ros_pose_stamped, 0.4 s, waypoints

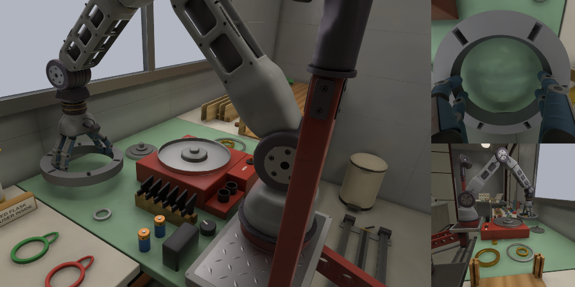R 854 95 69, 1 0 -100, 1 100 0, 126, tips 17 -75 139, 18 69 149, -18 68 149, -18 -75 146. Base. Camera 182 518 486, 44 -79 -43, -85 -52 6
pose: {position: {x: 0.8541, y: 0.0951, z: 0.0685}, orientation: {x: 0.004, y: 1.000, z: 0.001, w: 0.004}}
gripper: {position: 0.1261}
thumb: {thumb_x: 0.0173, thumb_y: -0.0755, thumb_z: 0.1389}
index: {index_x: 0.0184, index_y: 0.0689, index_z: 0.1490}
middle: {middle_x: -0.0184, middle_y: 0.0681, middle_z: 0.1487}
ring: {ring_x: -0.0184, ring_y: -0.0755, ring_z: 0.1462}
base: {forward: 0.0000, left: 0.0000, turn_left: 0.000}

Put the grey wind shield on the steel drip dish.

pose: {position: {x: 0.8063, y: 0.0533, z: 0.1096}, orientation: {x: 0.009, y: 1.000, z: 0.000, w: 0.000}}
thumb: {thumb_x: 0.0213, thumb_y: -0.1245, thumb_z: 0.0971}
index: {index_x: 0.0184, index_y: 0.1283, index_z: 0.0914}
middle: {middle_x: -0.0184, middle_y: 0.1285, middle_z: 0.0904}
ring: {ring_x: -0.0184, ring_y: -0.1285, ring_z: 0.0912}
